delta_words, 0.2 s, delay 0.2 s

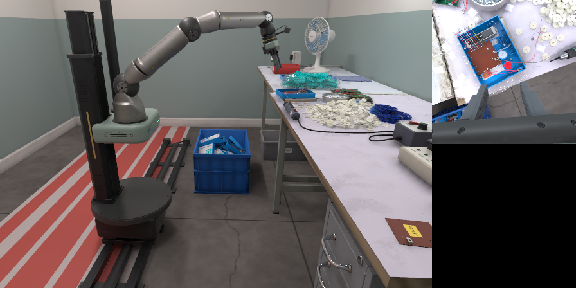R 300 182 1437, 34 94 -11, -31 1 -95, 49. Base. Camera 561, 0 38 93, 100 0 0

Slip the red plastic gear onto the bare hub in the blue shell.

R left 2 up 5 away 1 tipaway 0 B500500500
